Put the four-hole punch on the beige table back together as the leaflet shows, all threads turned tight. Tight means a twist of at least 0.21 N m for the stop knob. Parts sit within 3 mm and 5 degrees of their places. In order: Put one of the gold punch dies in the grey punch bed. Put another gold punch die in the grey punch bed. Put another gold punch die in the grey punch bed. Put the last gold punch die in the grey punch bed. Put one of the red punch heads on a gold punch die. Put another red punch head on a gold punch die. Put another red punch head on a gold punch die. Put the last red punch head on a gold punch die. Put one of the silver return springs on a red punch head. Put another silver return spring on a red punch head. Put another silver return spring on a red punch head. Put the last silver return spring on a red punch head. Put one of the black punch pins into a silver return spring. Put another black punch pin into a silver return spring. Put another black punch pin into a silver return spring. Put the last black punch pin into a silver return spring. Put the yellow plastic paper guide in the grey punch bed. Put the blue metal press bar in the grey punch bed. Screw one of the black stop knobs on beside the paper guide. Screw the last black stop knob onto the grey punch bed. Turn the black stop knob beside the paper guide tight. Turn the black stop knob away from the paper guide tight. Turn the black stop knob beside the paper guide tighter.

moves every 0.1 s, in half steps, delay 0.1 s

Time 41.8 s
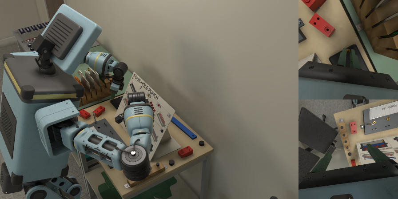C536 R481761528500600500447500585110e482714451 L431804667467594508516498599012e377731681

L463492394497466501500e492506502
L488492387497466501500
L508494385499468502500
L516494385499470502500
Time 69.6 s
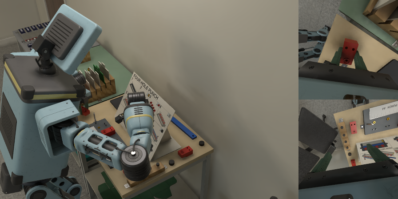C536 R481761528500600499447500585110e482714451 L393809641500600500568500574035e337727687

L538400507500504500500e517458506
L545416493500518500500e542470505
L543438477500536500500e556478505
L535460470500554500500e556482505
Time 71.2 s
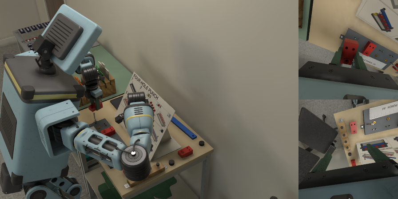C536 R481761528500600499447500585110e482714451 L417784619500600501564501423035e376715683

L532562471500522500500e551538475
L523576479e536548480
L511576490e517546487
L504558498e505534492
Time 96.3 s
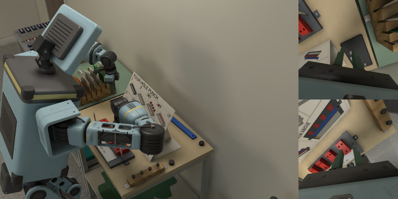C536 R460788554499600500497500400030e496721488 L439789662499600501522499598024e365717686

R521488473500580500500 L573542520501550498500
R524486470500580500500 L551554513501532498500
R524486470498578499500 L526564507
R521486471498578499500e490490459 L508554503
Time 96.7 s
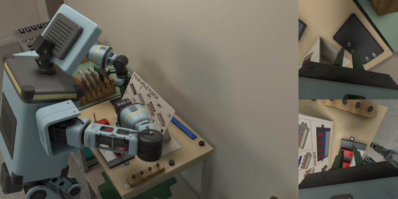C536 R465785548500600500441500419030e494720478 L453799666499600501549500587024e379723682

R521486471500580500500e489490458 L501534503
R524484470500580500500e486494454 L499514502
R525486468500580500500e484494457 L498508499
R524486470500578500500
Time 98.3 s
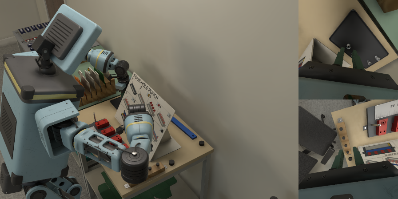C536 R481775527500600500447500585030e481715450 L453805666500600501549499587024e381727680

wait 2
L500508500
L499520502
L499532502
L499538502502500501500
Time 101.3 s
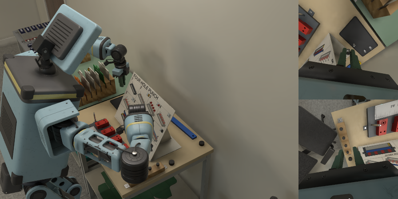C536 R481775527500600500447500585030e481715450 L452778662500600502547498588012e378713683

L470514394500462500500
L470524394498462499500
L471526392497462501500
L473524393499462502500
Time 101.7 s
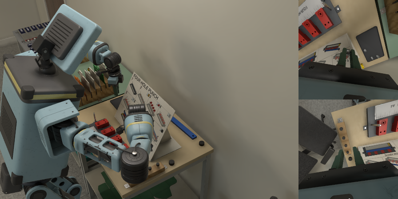C536 R481775527500600500447500585030e481715450 L445777640500600502520498598012e382713681

L478524392500462500500e557512470
L484524391500462500500e564514462
L491524390499464502500e570520452
L498524390497464501500
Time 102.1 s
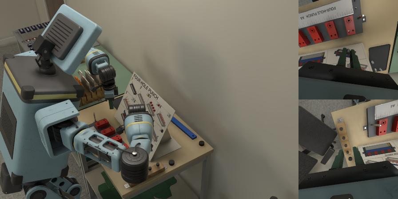C536 R481775527500600500447500585030e481715450 L439783617500600502493498600012e393717674

L503524389498464499500
L503524389500464500500
L505526394500464500500
L505542416500470500500
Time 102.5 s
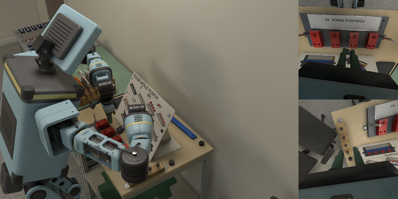C536 R481775527500600500447500585030e481715450 L439788590500600502463498593012e409723660

L504558441500480500500
L502554471498490499500e513530472
L501538491
L500518500
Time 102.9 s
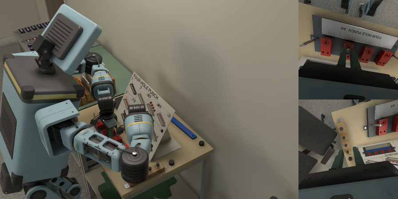C536 R481775527500600500447500585030e481715450 L439799576500600502449499586012e416731648

hold
hold
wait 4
L499504502
L499510502
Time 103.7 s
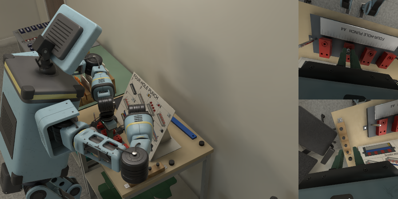C536 R481775527500600500447500585030e481715450 L439801576500600501449499586012e416732648

L499514502
L500512500
hold
L500502500
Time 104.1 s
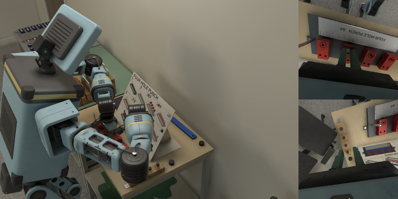C536 R481775527500600500447500585030e481715450 L439803576500600501449499586012e416734648

hold
hold
L500500500502500501510
hold
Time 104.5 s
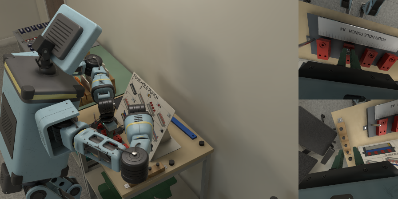C536 R481775527500600500447500585030e481715450 L439804576500600501449499586012e416734648

hold
hold
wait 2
L500488500
L500474504
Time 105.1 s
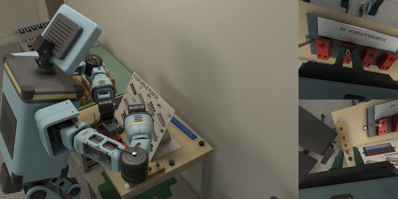C536 R481775527500600500447500585030e481715450 L439804576500600502449498586022e416734648

L497458520
L491450541501500498500
R500500500 L486464571
L481486594502500497503e441474576
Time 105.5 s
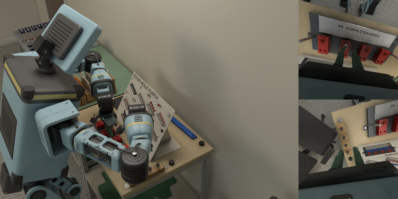C536 R481775527500600500447500585030e481715450 L439796581501600502449498586022e414729652

L479500605502500497500e430476579
L478500607502500497500
L478500607502500497500
L479500605503500495500
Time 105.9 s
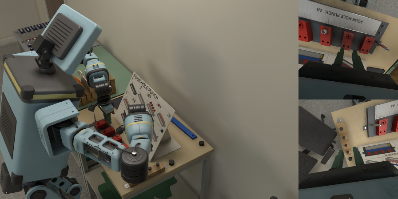C536 R481775527500600500447500585030e481715450 L434794602503600503449499586025e399724669

L480500608505500496500e412480554
L479500605504500498500e412478546
L481498606502500497500e407482539
L481500606503500495500e407488532
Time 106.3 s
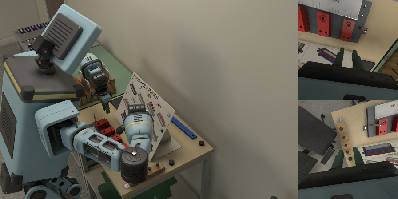C536 R481775527500600500447500585030e481715450 L431794622506600505449499586025e380720681

L487498607505500496500e413488526
L497500607505500496500e428490516
L520498600503500495500e457490508
L544498591503500495500
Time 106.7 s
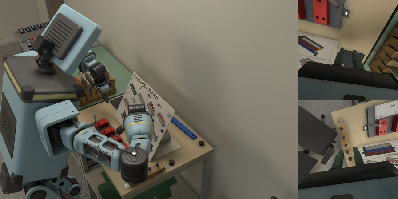C536 R480775527500600500447500585030e481715450 L428793648509599507449498586025e362718687

L569498579
L588498562502500497500
L595500552503500495500e566502485
L598500547e571500481
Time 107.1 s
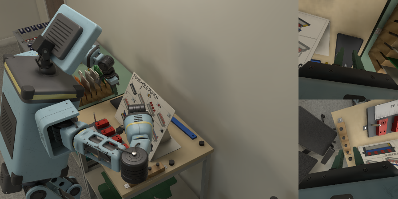C536 R481775527500600500447500585030e481715450 L441793665511599508449498586025e365718687

L599498545503500495500e574504476
L599500545503500495500e575510471
L598502547503500495500e576512465
L593510544503498495500
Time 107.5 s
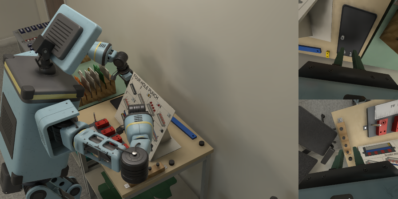C536 R481775527500600500447500585030e481715450 L460793674514598510449498586025e381719681

L568534531
L540558518
L516556508
L504538500
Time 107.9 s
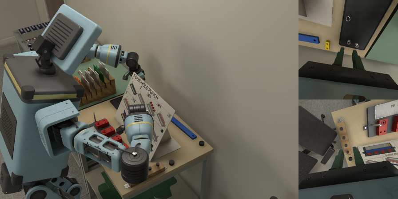C536 R481775527500600500447500585030e481715450 L478800683516598512449498586025e394725673

L500520500
hold
hold
hold
hold
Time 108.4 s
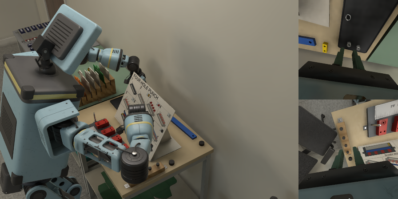C536 R481775527500600500447500585030e481715450 L478805683516598512449498586025e395728672

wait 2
L498510499
L498520499
L498532499
L499538502502500501500
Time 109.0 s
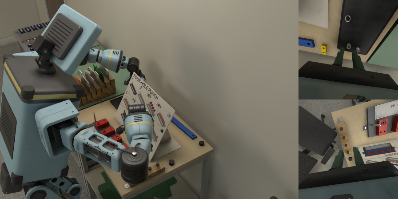C536 R481775527500600500447500585030e481715450 L478808683516598512449498586025e395729671

L499536502
L500526500
hold
hold
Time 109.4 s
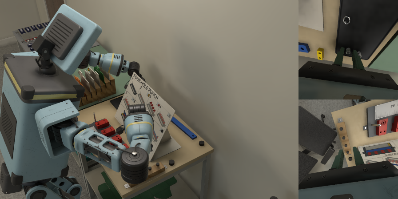C536 R481775527500600500447500585030e481715450 L478814683516598513449497586025e397733669

L499500502
L499500502500500500474
hold
L500500500
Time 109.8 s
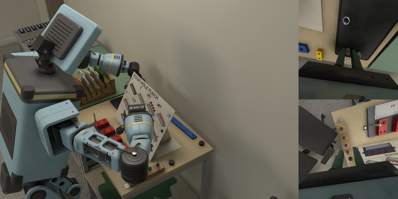C536 R481775527500600500447500585030e481715450 L478814683516598513449497586013e397734669

hold
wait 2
L501486498e500486504
L497472498e494476510
L480452490e471466527
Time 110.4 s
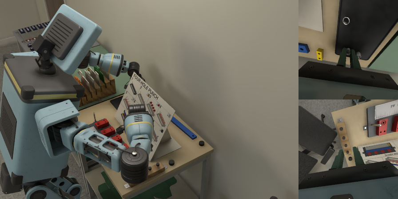C536 R481775527500600500447500585030e481715450 L478813683516598513449497586012e397733670

L459444479e448460541
L430458468e429462550
L410476460e416470547
L398486455e412478542
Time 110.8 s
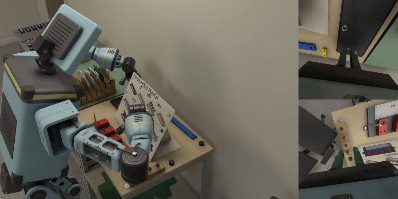C536 R481775527500600500447500585030e481715450 L469803679516598513449497586012e387725678

L399486453e415482534
L398492452e418488526
L400488452500500500500e422490519
L403488444e429490515
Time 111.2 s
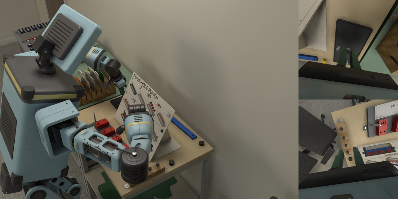C536 R481775527500600500447500585030e481715450 L447801670517598513449498586012e369721685

L411488435e441496511
L432486420e472498504
L453488405e504504500
L479488395e544506494
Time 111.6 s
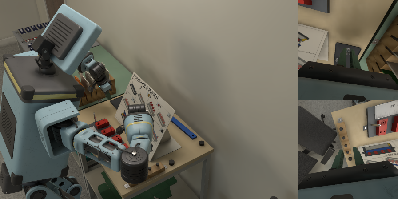C536 R480775527500600500447500585030e481715450 L428798656517598513449498586012e357720688

L495490391e574510487
L506488388
L511488389
L511486389
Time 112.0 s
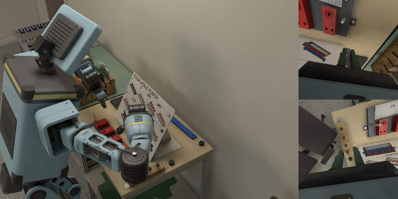C536 R481775527500600500447500585030e481715450 L426795632517598513449498586012e371722685

L510488390e603514449
L510490390e602514439
L510492393e597518431
L507516410e578530436
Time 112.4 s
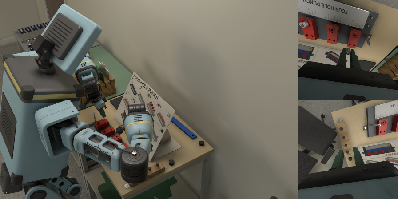C536 R481775527500600500447500585030e481715450 L428792608518598513449498586012e393725674

L505538435
L502542466
L501534491
L500520500
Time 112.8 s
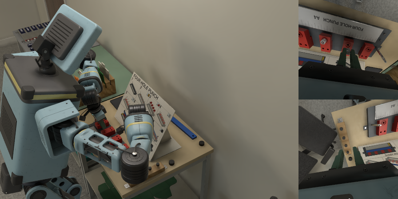C536 R481775527500600500447500585030e481715450 L429798594518598513449498586012e405732662

hold
hold
hold
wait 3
L501504498
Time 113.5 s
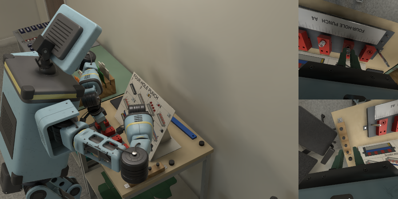C536 R481775527500600500447500585030e481715450 L429801594518598512449498586012e405734662

L499510497
L499512497
L499512497
hold
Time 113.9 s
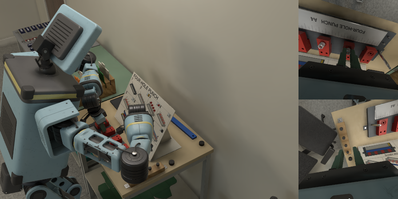C536 R481775527500600500447500585030e481715450 L429802593518598512449498586012e405735661

L500502500
hold
hold
L500500500500502500510
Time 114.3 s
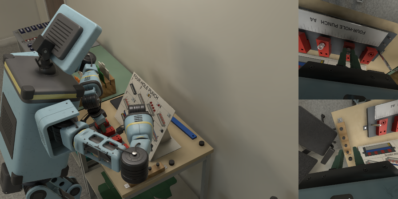C536 R481775527500600500447500585030e481715450 L429803593518598512449498586012e405736661

hold
hold
hold
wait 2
L500488500
